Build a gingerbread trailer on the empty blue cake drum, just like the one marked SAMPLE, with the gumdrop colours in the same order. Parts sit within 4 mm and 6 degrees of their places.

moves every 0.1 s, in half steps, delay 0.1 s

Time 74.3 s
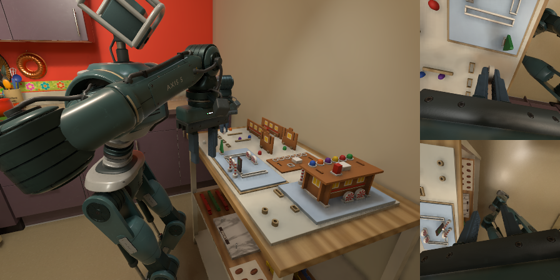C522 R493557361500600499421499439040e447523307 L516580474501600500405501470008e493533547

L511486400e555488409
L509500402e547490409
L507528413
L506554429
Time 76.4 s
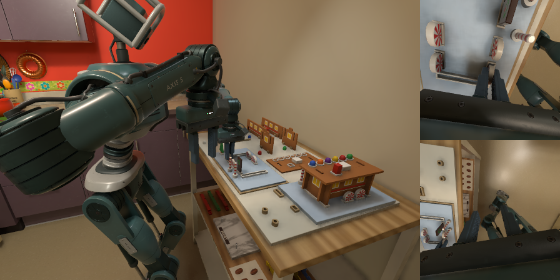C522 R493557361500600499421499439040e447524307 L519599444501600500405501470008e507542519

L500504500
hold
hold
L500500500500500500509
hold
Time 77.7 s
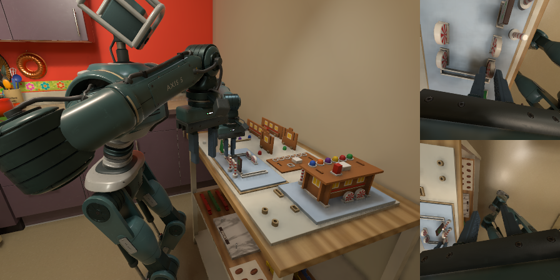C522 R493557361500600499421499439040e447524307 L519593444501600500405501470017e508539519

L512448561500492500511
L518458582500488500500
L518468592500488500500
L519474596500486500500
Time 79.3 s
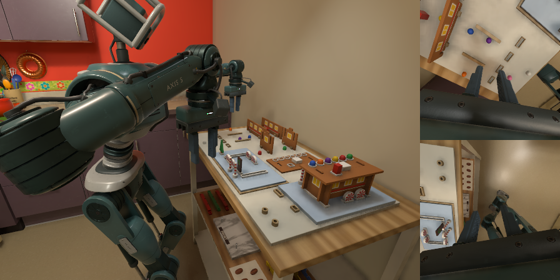C522 R493557361500600500421499439040e447524307 L533567518501600500421501438028e474528563

L516482570500490500500
L510488549500494500500
L505494527502496500500
hold
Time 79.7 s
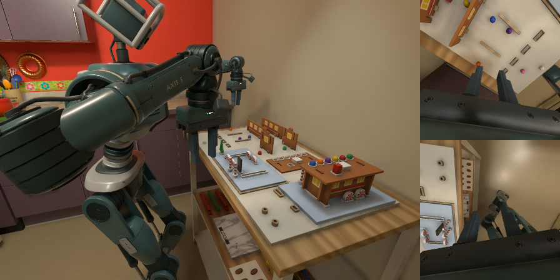C522 R493557361500600499421499439040e447524307 L536563533501600500426500433028e470527565

hold
L500502498500500500500
hold
B500500496
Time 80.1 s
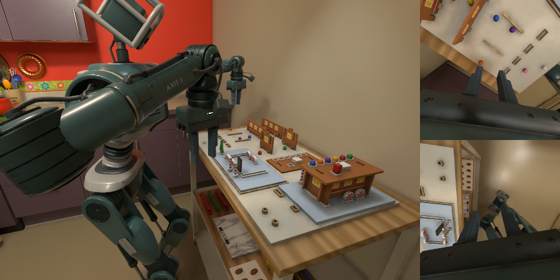C522 R493557361500600499421499439040e447524307 L536563534501600500426501432028e470527565

B500500485
B500500469
B501501454
B501501441
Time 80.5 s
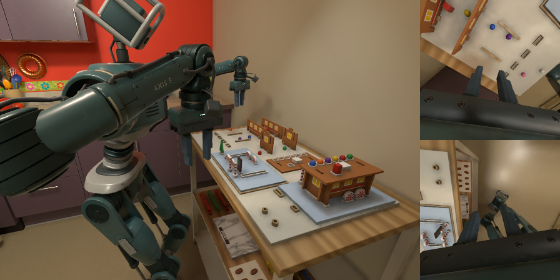C522 R488557357500600499417499444040e441523306 L542563527501600500423501437028e475527563

B501501432
B501501428
B501501428
B501501432
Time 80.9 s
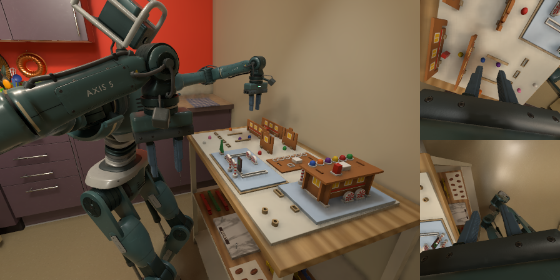C522 R471557345500600500408500461040e416524304 L557563502501600500412501453028e498527551

B500501440
B500501452
B500500467
L500500502 B501500484
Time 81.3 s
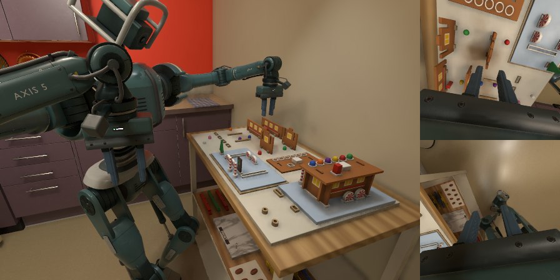C522 R455557339500600500403500477040e392524307 L565563479501600500405501468028e517527535

hold
hold
hold
hold
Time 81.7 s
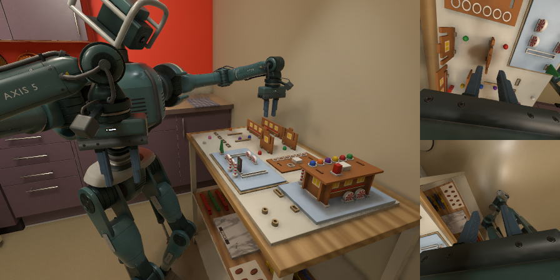C522 R454557338499600500402499478040e389524308 L566563477501600500405501470028e519527533

hold
hold
L500514500
L500530502
L501554504
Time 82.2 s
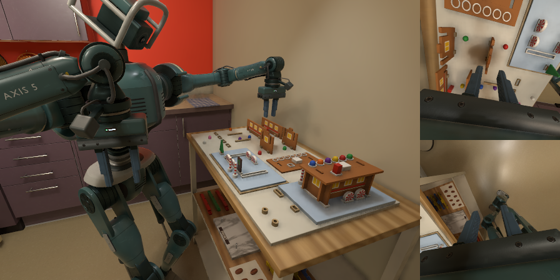C522 R454557338499600500402499478040e389524308 L566564476501600500405501470028e519527533

L501568504
L500560502
L500540502
L500520502
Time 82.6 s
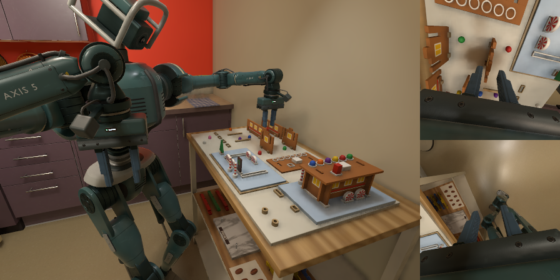C522 R454557338499600500402499478040e389524308 L567576477501600500405501470028e518530534

hold
hold
hold
L500516500
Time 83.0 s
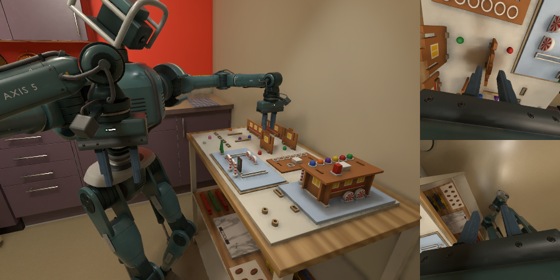C522 R454557338499600500402499478040e389524308 L567579477501600500405501470028e518531534

L500534500
L500546500
L500544500
L500538500
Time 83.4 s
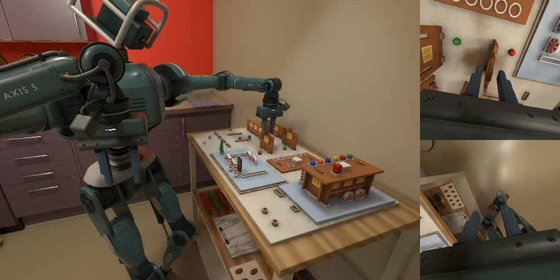C522 R454557338499600500402499478040e389524308 L567586477501600500405501470028e518533535

L500528500500498500478
L500516500
L500508500
L500504500
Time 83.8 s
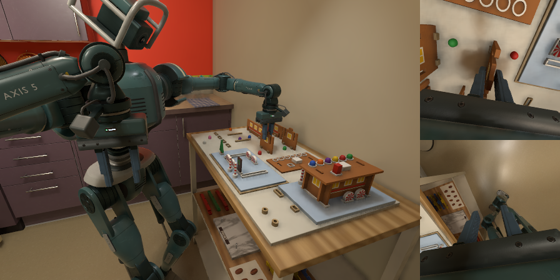C522 R454557338499600500402499478040e389524308 L567591477501600500405501469013e517534535

hold
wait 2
L500502500500500500497
hold
hold
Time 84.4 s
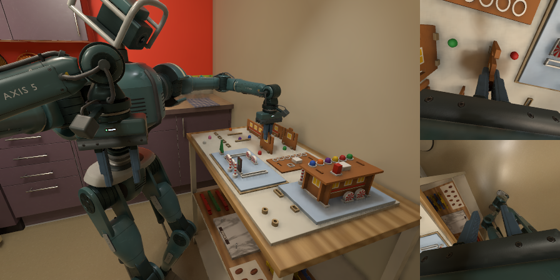C522 R454557338499600500402499478040e389524308 L567591477501600500405501469007e517534535

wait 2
L500488500
L500476500
L499460496500498500500
L494452489500492500500
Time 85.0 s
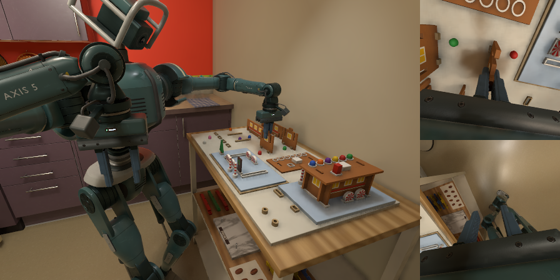C522 R454557338499600500402499478040e389524308 L567589477501600500405501469006e517534535

L489454476500482500500
L484466462500472500500
L481474455500468500500
L478480453500466500500e518488478
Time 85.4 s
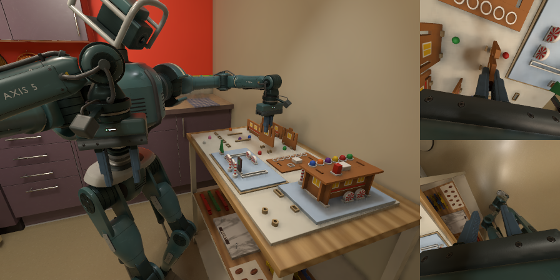C522 R454557338499600500402499478040e389524308 L565580473501600500409501458006e519532533

L477482454498464500500e516488476
L478482453498464500500
L478482453500464502500
L478484451500464502500
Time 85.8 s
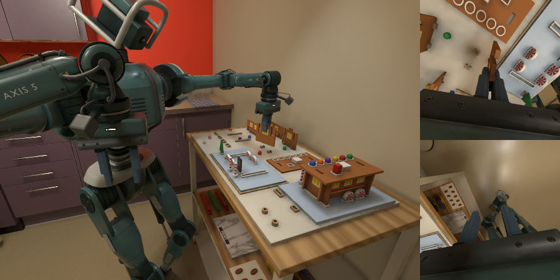C522 R454557338500600500402499478040e389523308 L560576463501600499423501436006e523530528

L478482451500464500500
L478482453500464500500
L478482453500464500500
L478484453500464500500
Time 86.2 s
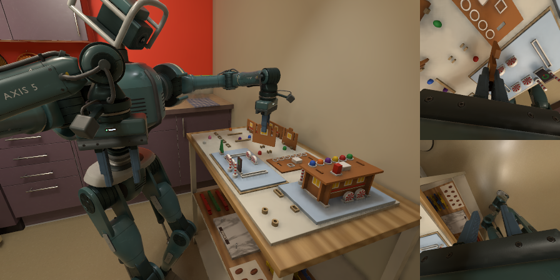C522 R454557338499600500402499478040e389524308 L555572453501600500442500418006e527530521

L478484453500464500500
L478482453500464500500
L478482453498464500500
L478484453498464500500
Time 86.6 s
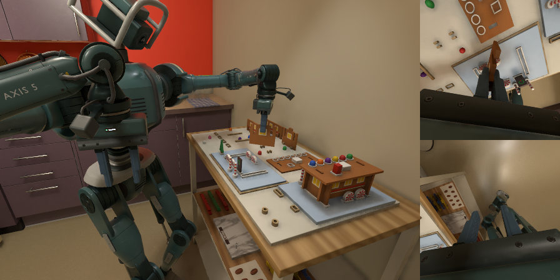C522 R454557338499600500402499478040e389524308 L551569443501600500466500406006e530528514

L478484453500464500500
L478482451500464500500
L478482451500464500500
L478486453500466500500
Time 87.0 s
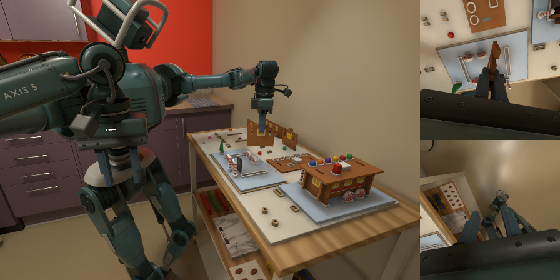C522 R454557338499600500402499478040e389524308 L546565433501600500491500400006e533527505

L478494453500466500500
L478508453500464500500
L482536459500468500500
L485562466500474500500
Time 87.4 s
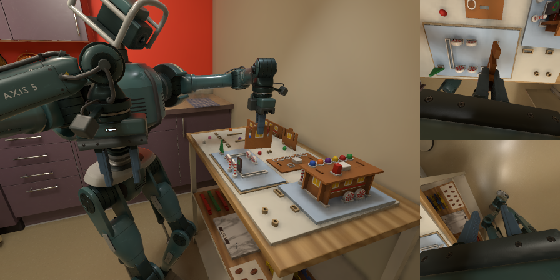C522 R454557338499600500402499478040e389524308 L542564423501600500517500401006e534526496

L489580478498484500500
L494580489498492500500
L497564496e499522504
L500540498
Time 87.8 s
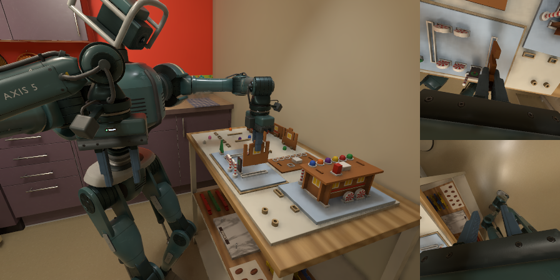C522 R454557338499600500402499478040e389524308 L540579418501600500530499405006e535532492

L500518500
L500506500
hold
hold
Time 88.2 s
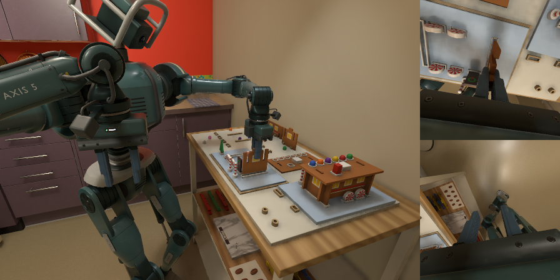C522 R454557338499600500402499478040e389523308 L540584417501600499530499405006e535534493

L500500500
L502502500
L502506500
L500510500
L500510500
L500510500500498500500
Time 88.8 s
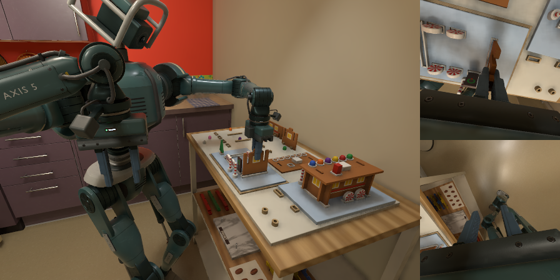C522 R454557338499600500402499478040e389523308 L540585417501600499530499405006e535534493

L500500500500500500500
hold
L500498500500500500500
L500498500
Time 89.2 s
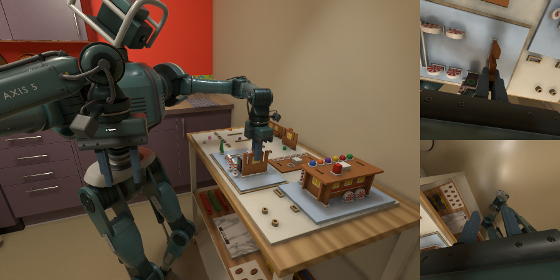C522 R454557338499600500402499478040e389523308 L540586417501600500530499405006e535535493

hold
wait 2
L500502500
hold
L500504502
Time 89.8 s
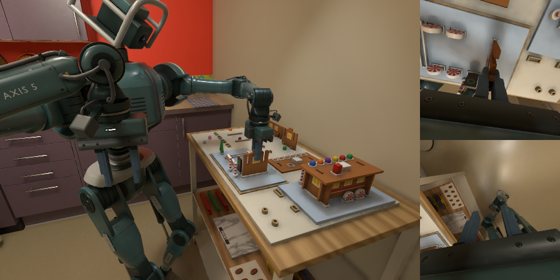C522 R454557338499600500402499478040e389523308 L540586417501600499530499405006e535535493

hold
L500502500
L500502498
hold
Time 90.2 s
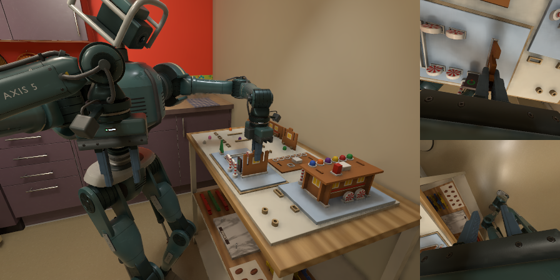C522 R454557338499600500402499478040e389523308 L540586418501600500530499405006e535535493

hold
hold
L500502500
L500504500
L500506500
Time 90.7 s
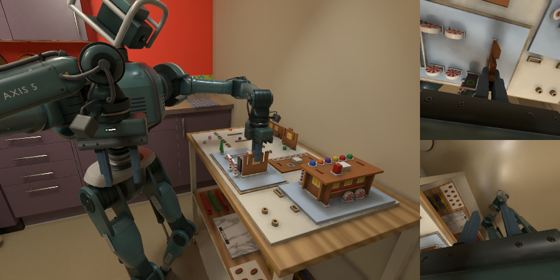C522 R454557338499600500402499478040e389523308 L540587417501600500530499405006e535535493

L500506500
L500506500
hold
hold
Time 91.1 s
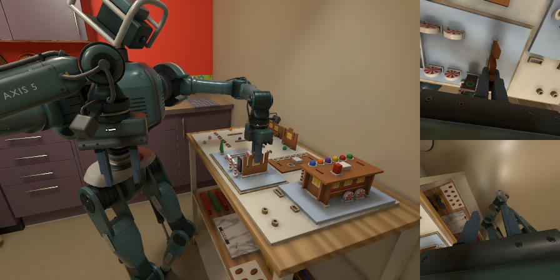C522 R454557338499600500402499478040e389523308 L540588417501600500530499405006e535536493

L500500500500500502508
hold
hold
hold
L500498500
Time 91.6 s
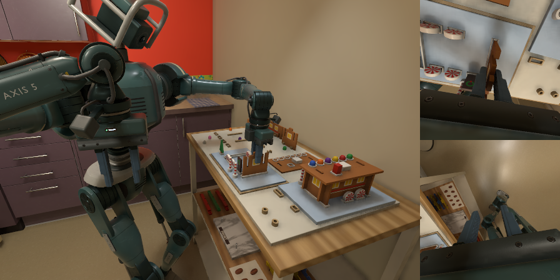C522 R454557338499600500402499478040e389523308 L540588417500600500530500405014e535536492

L500486500
L500468500
L500442502
L505422507500504500500
